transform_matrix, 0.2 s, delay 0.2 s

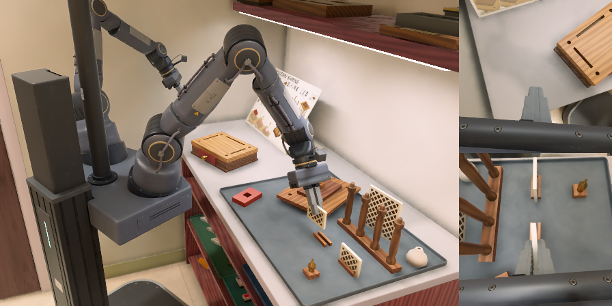R 302 -561 90, -18 -50 -85, -94 35 -1, 6. L 528 245 187, 36 -36 -86, -76 -65 -4, 0. Base. Camera -566 -1025 707, 67 61 -42, 68 -73 1
right matrix: -0.301 -0.936 -0.183 0.302 -0.792 0.352 -0.499 -0.561 0.531 -0.006 -0.847 0.090; gripper: 0.006
left matrix: 0.548 -0.757 0.356 0.528 -0.670 -0.652 -0.355 0.245 0.501 -0.043 -0.864 0.187; gripper: 0.000
base: 0.000 0.000 0.000

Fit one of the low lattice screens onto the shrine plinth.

right matrix: -0.065 -0.997 -0.044 0.336 -0.833 0.079 -0.548 -0.465 0.550 0.001 -0.835 0.089; gripper: 0.000
left matrix: 0.548 -0.757 0.356 0.528 -0.669 -0.652 -0.356 0.245 0.502 -0.043 -0.864 0.187
